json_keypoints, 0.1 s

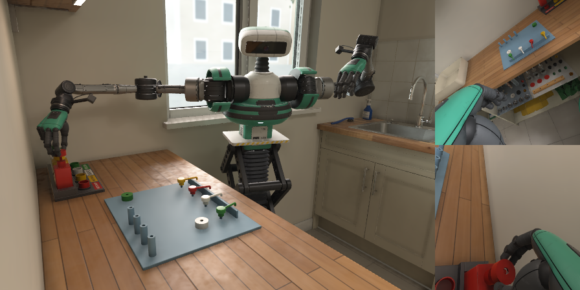R 243 -804 161, 1 -2 -100, 97 -25 1, 31, tips 15 24 124, 24 70 125, 6 70 125, -10 43 56, -22 42 50. L 299 236 337, 0 0 -100, -46 89 0, 96, tips 15 12 123, 21 -106 124, 4 -106 125, -13 -107 122, -28 -104 102. Base. Camera 1295 -510 438, -94 23 -26, 24 97 0
{"right": {"points": [242.0, -802.1, 281.0, 218.0, -797.9, 160.7, 267.6, -810.8, 161.3], "thumb": [15.1, 24.0, 124.0], "index": [23.9, 70.0, 124.9], "middle": [6.1, 70.4, 124.8], "ring": [-10.0, 43.1, 55.8], "little": [-21.9, 42.2, 50.4]}, "left": {"points": [298.9, 236.0, 457.4, 271.8, 287.2, 337.3, 325.5, 184.3, 337.4], "thumb": [15.1, 12.0, 123.1], "index": [21.1, -105.7, 124.2], "middle": [4.0, -106.2, 125.3], "ring": [-12.5, -106.9, 121.5], "little": [-28.1, -104.4, 102.2]}, "base": [0.0, 0.0, 0.000]}

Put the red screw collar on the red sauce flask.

{"right": {"points": [241.9, -802.1, 275.7, 225.3, -799.9, 155.5, 260.4, -809.0, 155.9], "thumb": [15.5, 35.4, 121.9], "index": [23.2, 65.4, 123.9], "middle": [5.9, 64.3, 122.9], "ring": [-10.2, 43.4, 55.6], "little": [-21.6, 42.2, 50.3]}, "left": {"points": [298.7, 236.2, 457.4, 271.6, 287.4, 337.3, 325.3, 184.6, 337.4]}, "base": [0.0, -0.1, 0.000]}
